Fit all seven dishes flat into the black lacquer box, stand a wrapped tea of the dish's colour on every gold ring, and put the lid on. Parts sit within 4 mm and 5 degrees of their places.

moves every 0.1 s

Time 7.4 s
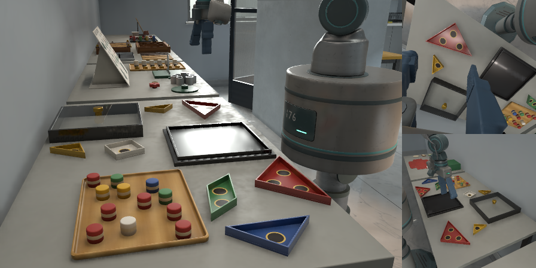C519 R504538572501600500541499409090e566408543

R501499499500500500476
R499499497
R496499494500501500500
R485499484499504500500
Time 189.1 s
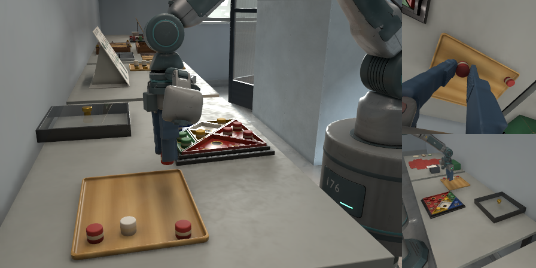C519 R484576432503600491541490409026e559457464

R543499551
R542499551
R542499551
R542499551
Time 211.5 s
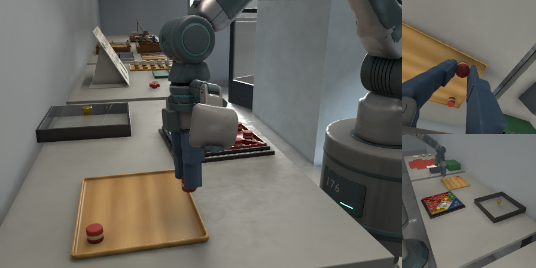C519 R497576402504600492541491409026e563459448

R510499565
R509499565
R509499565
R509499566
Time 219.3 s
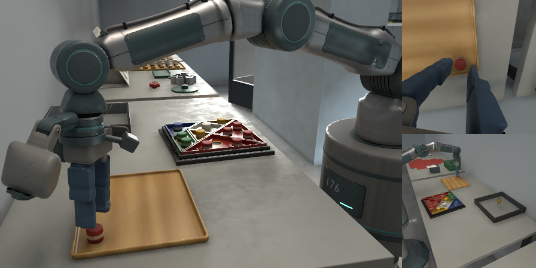C519 R454583382498600492481491402035e537504434

R502499503
hold
R501498501
hold
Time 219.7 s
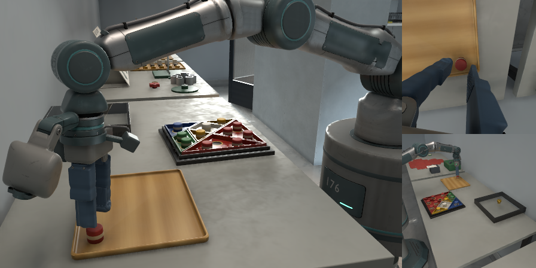C519 R454584382498600492481491402035e537503434

hold
R502503501
R503507502
R503511502
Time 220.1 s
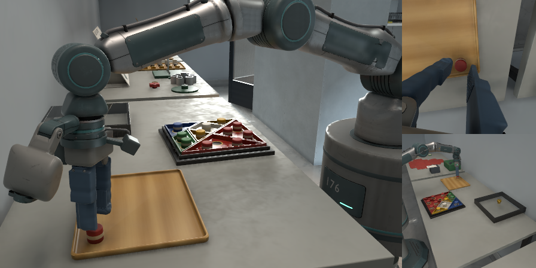C519 R455585382498600492481491402035e537503434

R502511501
R501511501
R501508501
R501503501
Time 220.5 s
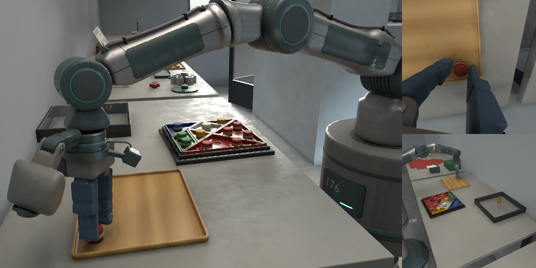C519 R455590382498600492481491402035e537505434

R502500501
hold
R501499501500500500486
hold
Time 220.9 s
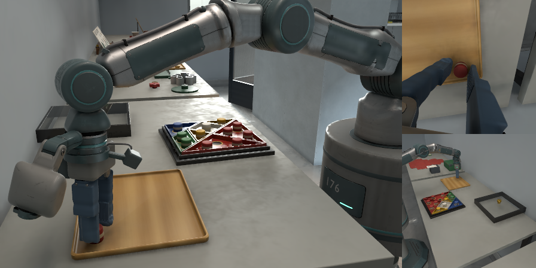C519 R455591382498600492481491402035e537505434

hold
hold
hold
hold
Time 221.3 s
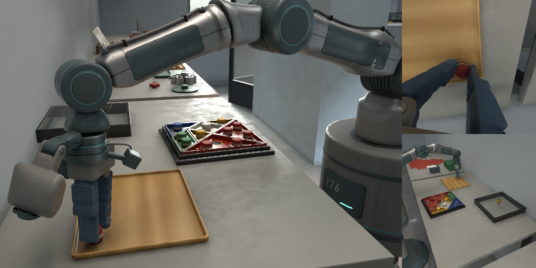C519 R455591382498600492481491402026e537505434

R502498501499500500494
hold
R501498501500500500500
R501499501
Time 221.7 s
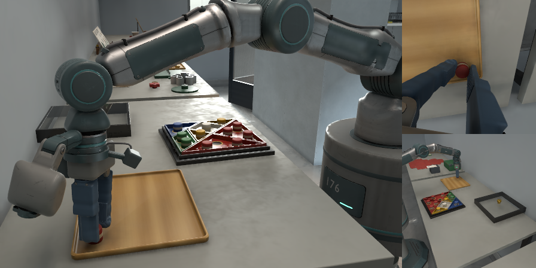C519 R455591382498600491481491402026e537505434

hold
R501495501
R501489501
R502479503
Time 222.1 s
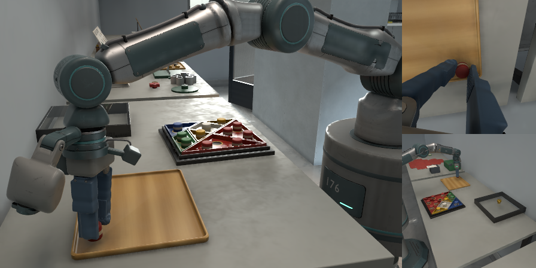C519 R455588382498600491481491402026e537504434

R504466506
R509464516
R517474530
R524486545
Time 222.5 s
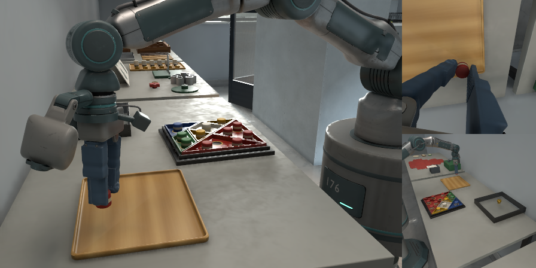C519 R459576391498600491482491402026e541490439

R529494555
R532498558
R532499559
R532499559
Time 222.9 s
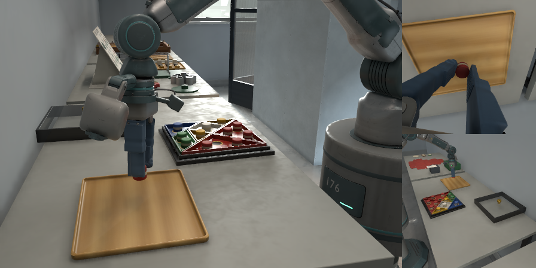C519 R472576416497599490482490402026e551469452

R532499559
R532499559
R532499559
R532500559
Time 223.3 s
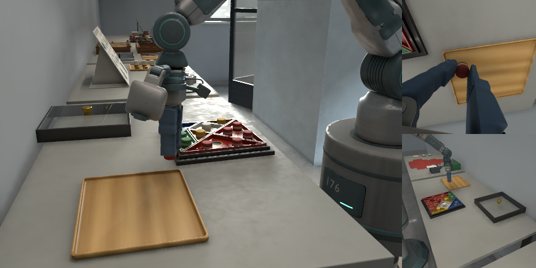C519 R485576441498599490482490402026e560456465

R531500559
R531499559
R531499558
R532499558
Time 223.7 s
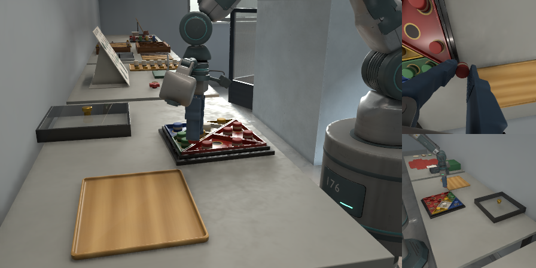C519 R496576463498599490481490402026e569449477

R532499559
R530499556
R527499551
R521500539
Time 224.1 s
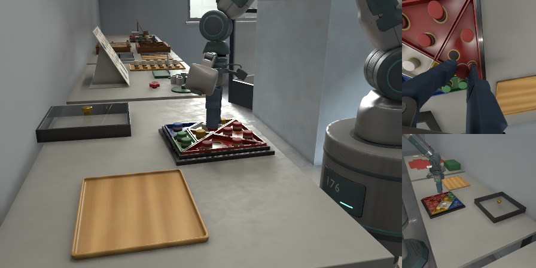C519 R509576489498599490481490402026e577444487

R513502523
R505505510
R501508503
R501508501501500500500
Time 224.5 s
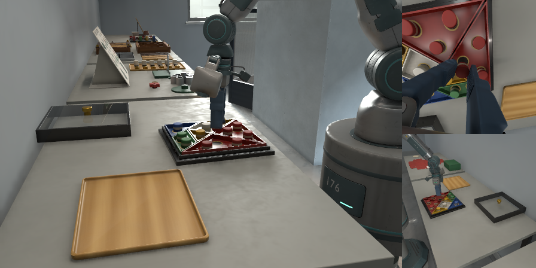C519 R511579494498600491481491402026e577445489

hold
hold
hold
hold
R500499499
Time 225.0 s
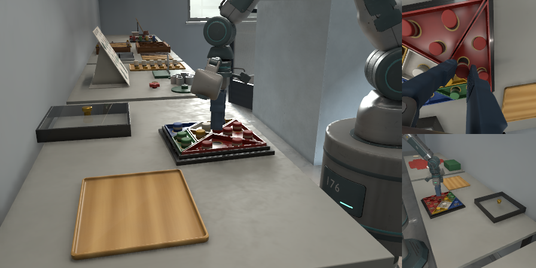C519 R511579494498600491481491402026e576445489

R500499498
hold
hold
hold
R502501499
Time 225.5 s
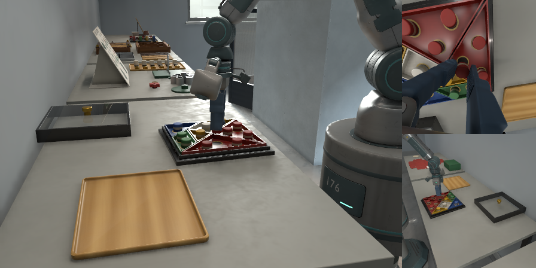C519 R511579493498600491481491402026e576445489

R502505499
R502510499
R502512499
R502512499
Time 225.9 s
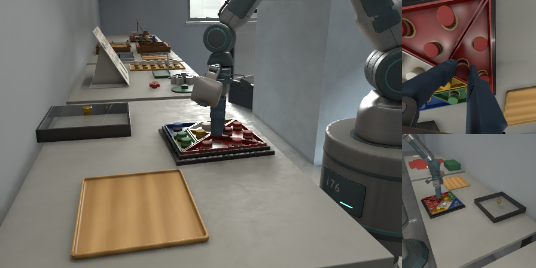C519 R511584493498600491481491402026e573447489

R501510499
R501507499
R501503500
hold
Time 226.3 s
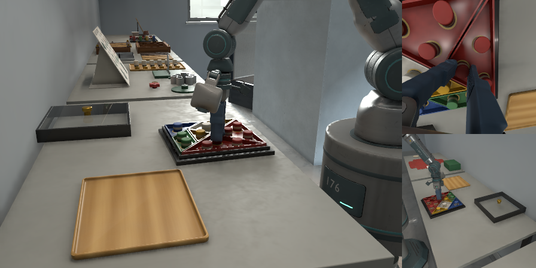C519 R511587493498600491481491402026e571448490

hold
hold
R501499499500500500510
R501499499500500500505
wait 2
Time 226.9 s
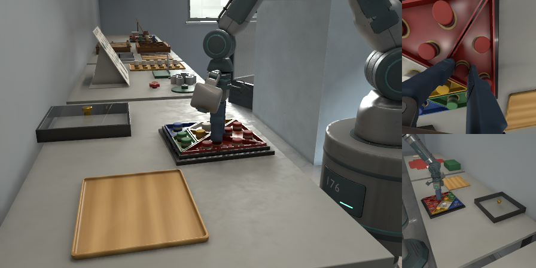C519 R511587493498600491481491402031e571448490

hold
hold
R501493499
R501485499
R501473499
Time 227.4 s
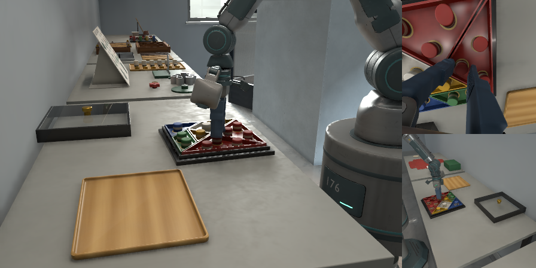C519 R511583493498600491481491402031e573447489

R502465499
R502471500
R501484500
R500494500
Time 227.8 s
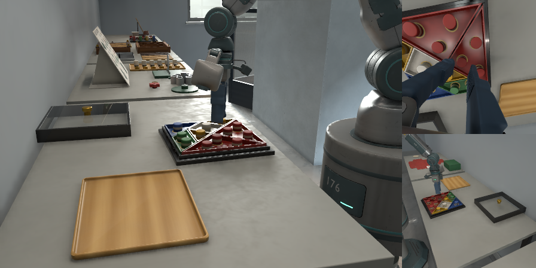C519 R511574493498600491481491402031e580443488

hold
hold
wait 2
B501497500
B503487500
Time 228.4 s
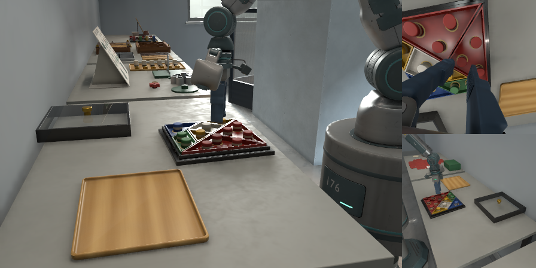C519 R511573493498600491481491402031e580443489

B505473500
B507459500
B509449501
B511442501
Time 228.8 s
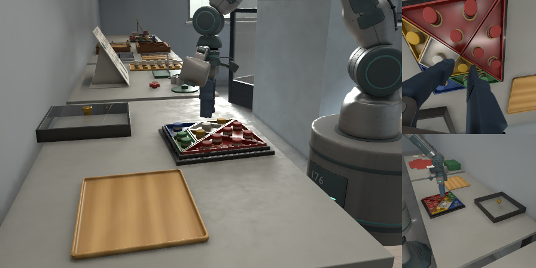C519 R502573506498600492481491402031e571443502

B512440500
B511442500
B509448500
B508457500
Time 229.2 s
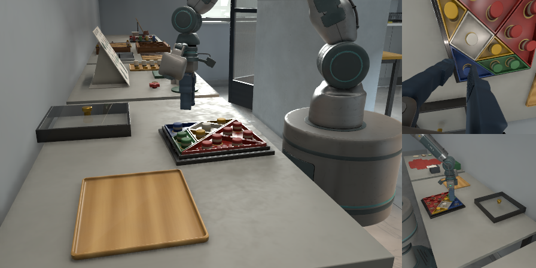C519 R487574526499600491482491402031e557443522

B506469500
B503484500
hold
hold
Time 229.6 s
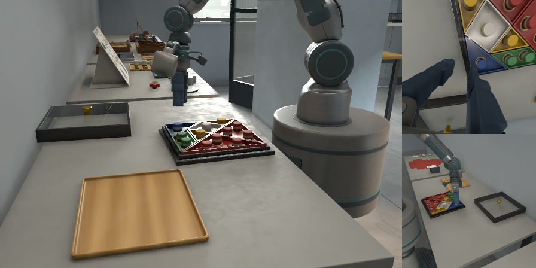C519 R483573533499600491482491402031e552443529

hold
hold
hold
hold
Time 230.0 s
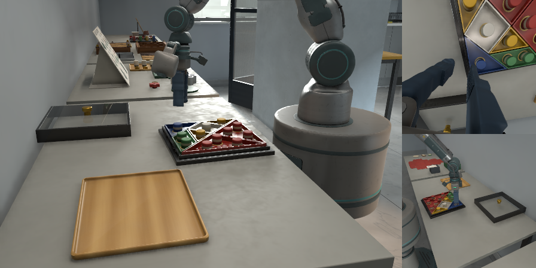C519 R483573533498600491482491402031e552443529

R501499500500500500511
R497499500
R491499501
R476499503501498500500
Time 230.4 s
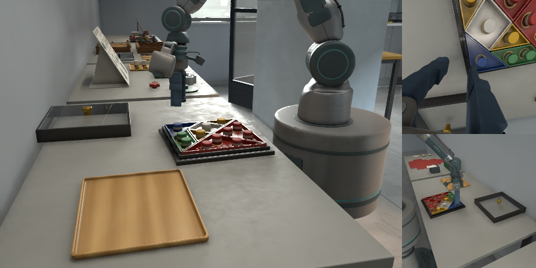C519 R479574534499600491482491402042e550444529

R461498505502497500500
R448499507502496500500
R442499508502496500500
R440498509502496500500
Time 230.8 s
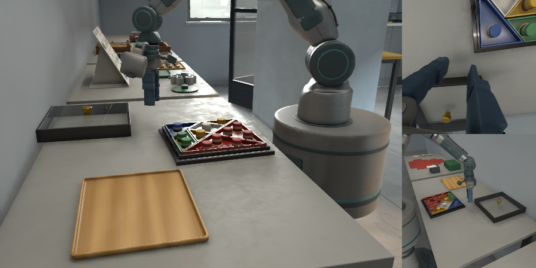C519 R456574536500600494487494401042e536452530

R440498509502496501500
R440498509502496501500
R440499508502496501500
R439499509502496501500
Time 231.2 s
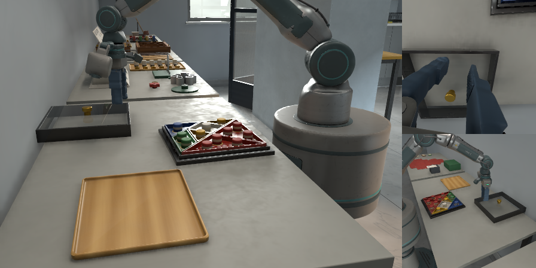C519 R433573539501600496493496400042e518467532

R440498509503496501500
R446498508502497501500
R454499506502497501500
R470501504
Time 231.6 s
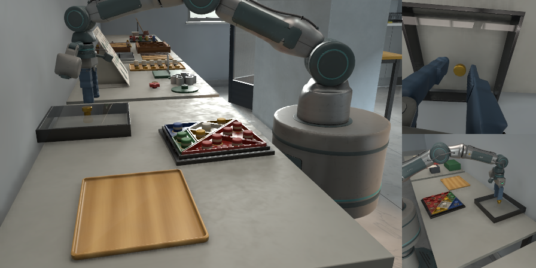C519 R408574543501600500498500400042e502491533

R485502501
R495500500
hold
hold
hold
